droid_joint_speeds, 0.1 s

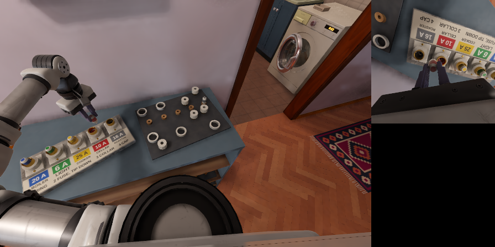R joints -87 96 88 91 83 92 112, 654 358 947, -1 0 -100, -89 45 1, 20. Torso joints 636. Base. Camera 244 -4 1419, 60 -4 -80, -6 -100 0

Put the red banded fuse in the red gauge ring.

[-0.03, -0.04, 0.05, -0.16, 0.05, -0.04, 0.20, 0.89, 0.000, 0.000, 0.000, 0.00]
